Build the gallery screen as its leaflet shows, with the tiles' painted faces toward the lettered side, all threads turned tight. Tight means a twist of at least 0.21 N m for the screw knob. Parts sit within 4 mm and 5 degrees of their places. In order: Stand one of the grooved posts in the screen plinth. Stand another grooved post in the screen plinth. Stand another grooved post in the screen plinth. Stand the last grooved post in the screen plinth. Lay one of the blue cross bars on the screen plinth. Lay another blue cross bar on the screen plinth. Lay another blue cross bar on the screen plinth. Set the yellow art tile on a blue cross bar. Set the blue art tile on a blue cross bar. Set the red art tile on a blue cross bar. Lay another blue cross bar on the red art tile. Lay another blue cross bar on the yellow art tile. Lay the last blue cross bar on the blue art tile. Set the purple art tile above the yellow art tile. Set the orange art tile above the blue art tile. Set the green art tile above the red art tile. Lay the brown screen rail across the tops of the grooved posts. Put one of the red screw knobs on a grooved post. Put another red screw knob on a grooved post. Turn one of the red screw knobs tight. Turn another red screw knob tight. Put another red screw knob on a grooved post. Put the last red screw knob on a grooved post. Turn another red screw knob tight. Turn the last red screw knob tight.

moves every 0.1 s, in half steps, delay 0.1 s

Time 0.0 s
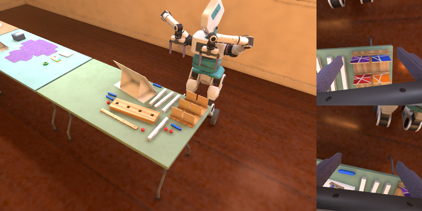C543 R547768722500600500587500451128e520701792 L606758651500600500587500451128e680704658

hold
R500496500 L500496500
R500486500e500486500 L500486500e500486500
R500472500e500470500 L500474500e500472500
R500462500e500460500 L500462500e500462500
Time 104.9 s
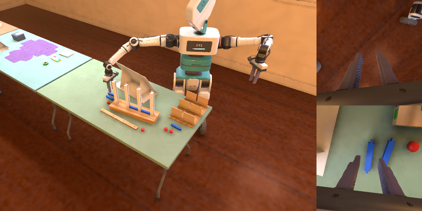C543 R394825655500600500451500413042e451725692 L682752590500600500467500594032e716699655

R500548500
R500554500
R500546500
R500530500502500501500
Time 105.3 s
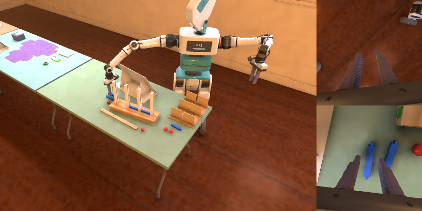C543 R395836655500600500451500413042e452731685 L682752590500600500467500594032e716699655

R500514500
hold
hold
R500500500500500500460
R500500500500500500460
R500500500500500500460
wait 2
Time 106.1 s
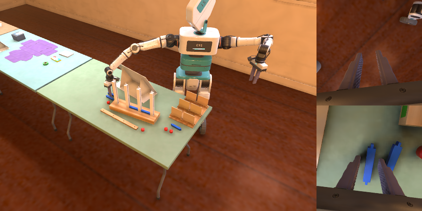C543 R395838655500600500451500413042e452733684 L682752590500600500467500594032e716699655

hold
R500500500500500500462
hold
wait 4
R500492500
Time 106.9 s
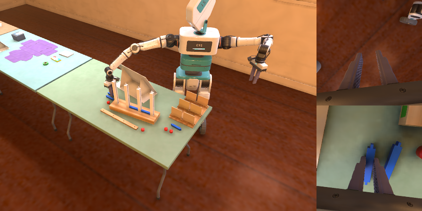C543 R395838655500600500451500413017e452733684 L682752590500600500467500594032e716699655

R500478500
R500456500
R500436500
R500418500
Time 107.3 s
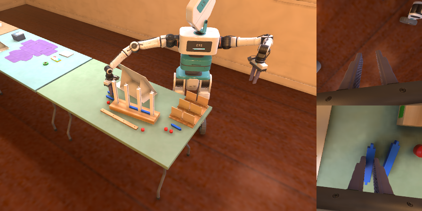C543 R394833655500600500451500413017e451729687 L682752590500600500467500594032e716699655

R502406501
R502398501498498499500
R500396500
R500398500501498498500
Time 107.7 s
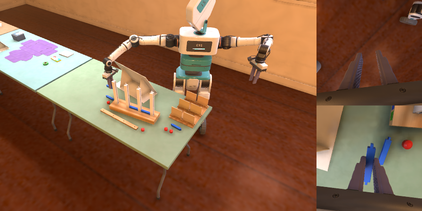C543 R394813655499600500451499413017e450721699 L682752590500600500467500594032e716699655

R500398500
R502396501501498498500
R503398500
R506404492500498500500
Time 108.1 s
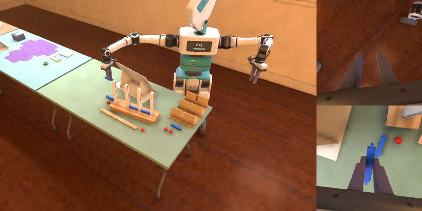C543 R394787655500600500453500412017e451718705 L682752590500600500467500594032e716699655

R512412481
R525430461501498498500
R539448444
R550462427501496498500
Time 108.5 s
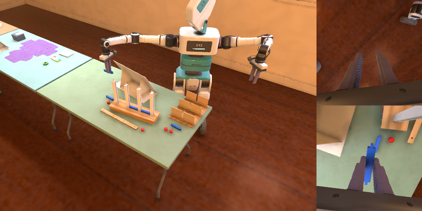C543 R397771651500600499453499412017e451718702 L682751590500600500467500594032e716699655

R556472419
R558476416500498500500
R558476416
R560476415498498499500e505490442
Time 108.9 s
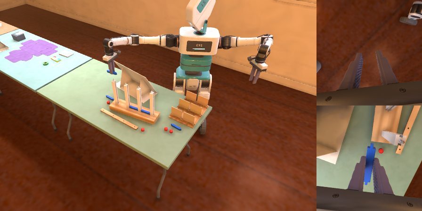C543 R409763634499600500455500411017e450718693 L682752590500600500467500594032e716699655

R557478415e509488441
R553486422500498500500e510492442
R548496433500498500500e512494453
R534514450
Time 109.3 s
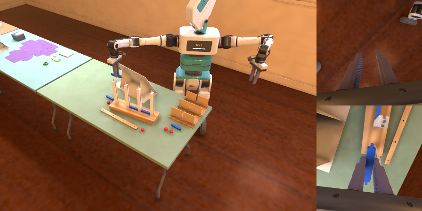C543 R421759616500600500456500410017e452716680 L682752590500600500467500594032e716699655

R520528468498498499500
R510532485
R502528497
R500516500
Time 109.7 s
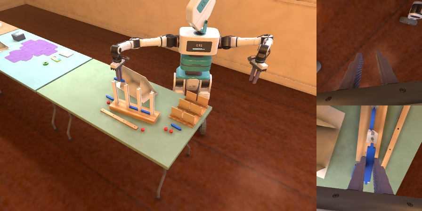C543 R426764608500600500457500410017e453717676 L682751590500600500467500594032e716699655

hold
hold
R500506500502500501500
R499518502500500503500
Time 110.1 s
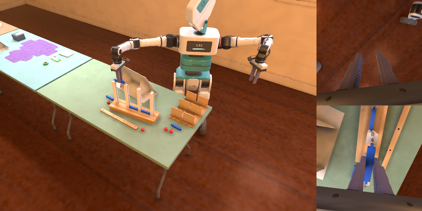C543 R426766608500600500457500410017e453717676 L682752590500600500467500594032e716699655

R500536500
R499552502499498502500
R499572502496498502500
R500588500495500503500
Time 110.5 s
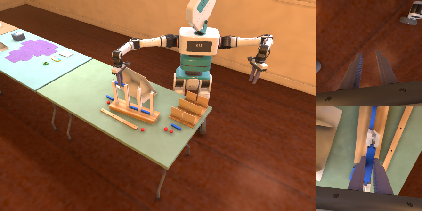C543 R426775608498600500458499409017e452719678 L682752590500600500467500594032e716699655

R500594500493500502500
R500596500493500502500
R500594500
R500594500496500502500
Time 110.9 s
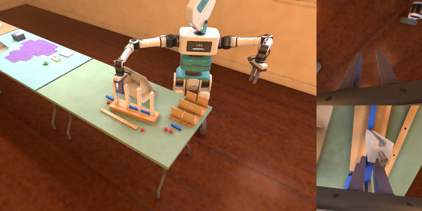C543 R426796608496600496458494410017e451723683 L682752590500600500467500594032e716699655

R498594499495500503500
R500594500496500502500
R500588500
R500576500e506518479
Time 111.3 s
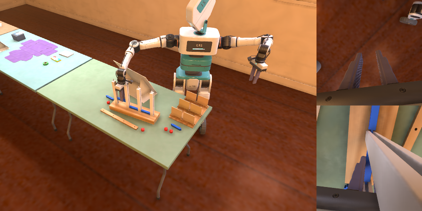C543 R426817608495600493458492410017e452727682 L682752590500600500467500594032e716699655

R500552500e505510484
R498526499
R500510500
R500502500
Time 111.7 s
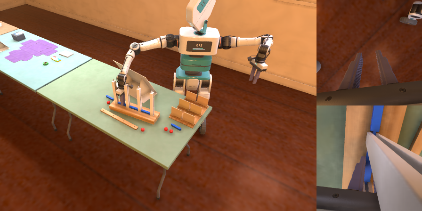C543 R426827608495600493458491410017e453730678 L682752590500600500467500594032e716699655

hold
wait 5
R499498502500500500513
hold
R500500500
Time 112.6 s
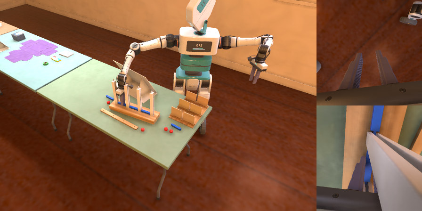C543 R426827608495600493458491410017e453730678 L682752590500600500467500594032e716699655

hold
hold
hold
R500494500
R500484500
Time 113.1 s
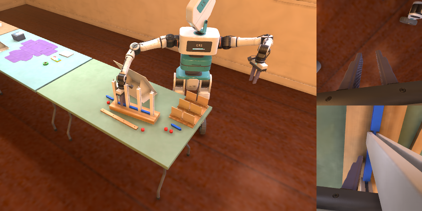C543 R426827608495600493458491410030e453730678 L682752590500600500467500594032e716699655

R500462500
R502440501
R500418500
R500404500501500498500
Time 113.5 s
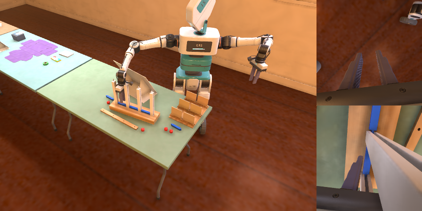C543 R426817608495600493458491410030e452727681 L682752590500600500467500594032e716699655

R500396500504500498500
R502396501504500498500
R503396500505500497500
R500396500507500498500
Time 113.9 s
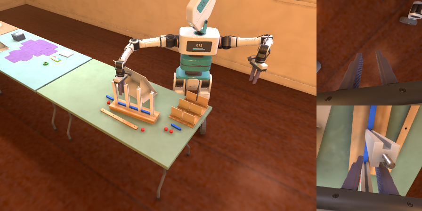C543 R426794609496600495458493410030e451723684 L682752590500600500467500594032e716699655

R500396500507500498500
R500396500505498497500e505476471 Le500498500
R504398498505492497500
R508404496506482499500
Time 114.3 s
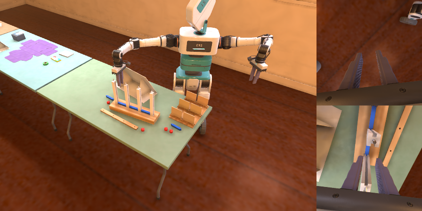C543 R426770608499600498459498409030e452719680 L682751590500600500467500594032e716699655

R525424491504472501500
R544446486502462501500
R566470478500456500500
R586492471501454498500
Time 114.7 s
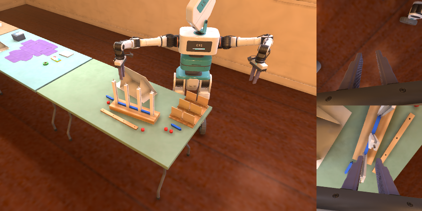C543 R436755605498600500486500401030e454715673 L682752590500600500467500594032e716699655

R596506469501454498500
R600508467501454498500
R602508468501454498500e511496470
R602508468501452498500e513496467
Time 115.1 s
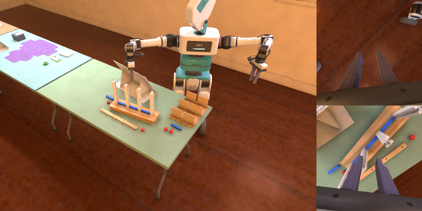C543 R455756599499600500517501402030e455716670 L682752590500600500467500594032e716699655

R600508467501454498500e516498464
R602508468501454498500
R602508468500454497500
R600508467500454497500
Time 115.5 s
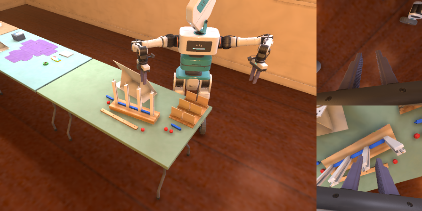C543 R480758591499600500555501416030e460715659 L682752590500600500467500594032e716699655

R600508467501454498500
R602508468500452500500e536486447
R600508467498452499500e537478453
R599506468500454497500
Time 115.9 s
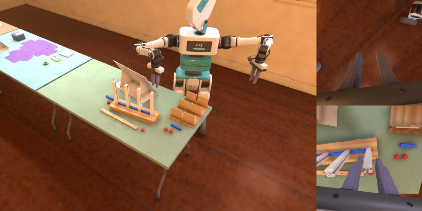C543 R500759585499600500579501438030e466714649 L682752590500600500467500594032e716699655

R599508468501454498500
R600508467500454500500
R600508467498454499500
R600508467498454499500
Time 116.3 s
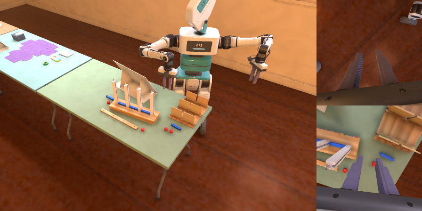C543 R522761578499600501595501470030e477713637 L682752590500600500467500594032e716699655

R600508467498454499500e574492451
R600508467498454499500
R599508468500454500500
R599510468501454498500
